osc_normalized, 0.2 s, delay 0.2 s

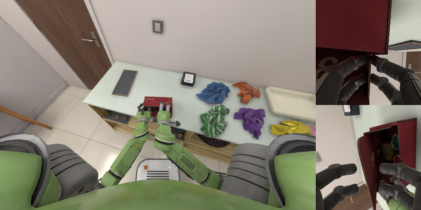R 427 -27 206, 87 -1 -49, -48 19 -86, 32, tips 19 -24 131, 18 24 131, -18 24 131, -18 -24 131. L 508 93 109, 93 2 -36, -5 100 -7, 0, tips 19 8 146, 18 -5 146, -18 -6 146, -18 8 146. Base. Head 0 57. Camera 100 0 760, 54 0 -84, 0 -100 0

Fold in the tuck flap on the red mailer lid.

[-0.001, 0.005, -0.003, -0.006, 0.000, 0.007, 0.49, 0.000, 0.000, 0.000, 0.000, 0.000, 0.000, 0.000, 0.000, 0.000, 0.000, 0.000, 0.000, 0.000, 0.000, 0.000, 0.000, 0.000, 0.000, 1.00, 0.000, 0.000, 0.000, 0.000, 0.000, 0.000, 0.000, 0.000, 0.000, 0.000, 0.000, 0.000, 0.000, 0.000, 0.000, 0.000, 0.000]
